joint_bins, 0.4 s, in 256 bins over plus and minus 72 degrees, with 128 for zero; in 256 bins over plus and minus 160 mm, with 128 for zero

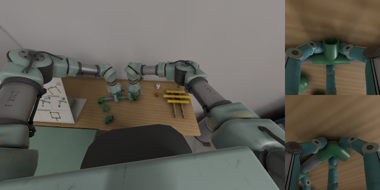R joints 79 8 -100 71 -120 89 23, 534 3 16, -4 3 -100, -97 -26 3, 27, tips 0 -20 145, 18 12 146, -20 12 146. L joints 95 19 -127 83 -97 63 -19, 547 127 16, 2 -2 -100, 48 -88 2, 30, tips 0 19 144, 18 -14 146, -21 -17 145. Torso joints 373. Base. Head -7 53. Camera 101 -8 600, 60 -7 -80, -12 -99 0

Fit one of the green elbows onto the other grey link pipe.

128 126 128 126 128 128 128 22 128 128 128 128 128 128 128 128 128 128 128 128 128 128 128 128 26 128 128 128 128 128 128 128 128 128 128 128 128 128 128 128
